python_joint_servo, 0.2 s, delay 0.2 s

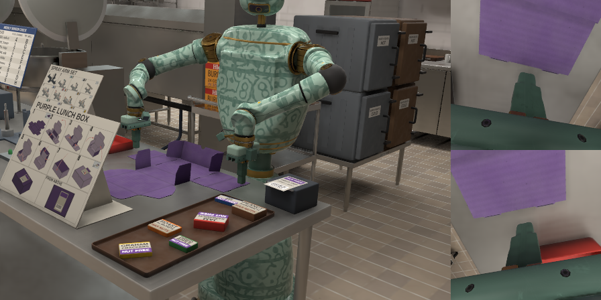R joints 62 53 -76 102 99 -98 -12, 437 -277 932, 0 1 -100, 100 1 0, 0. L joints 91 50 -116 103 102 -74 -13, 435 266 932, 1 -1 -100, -100 -1 -1, 0. Torso joints 416. Base. Camera 1675 1295 1498, -72 -64 -28, -67 74 4
right.servo_j([1.083, 0.918, -1.335, 1.776, 1.733, -1.714, -0.212])
right.gripper.move(0.000)
left.servo_j([1.587, 0.866, -2.018, 1.794, 1.780, -1.292, -0.232])
left.gripper.move(0.000)
torso.move(0.416)
base.move(0.000, 0.000, 0.000)

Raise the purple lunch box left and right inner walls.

right.servo_j([1.096, 0.894, -1.363, 1.779, 1.712, -1.755, -0.150])
left.servo_j([1.604, 0.827, -2.050, 1.786, 1.766, -1.319, -0.183])
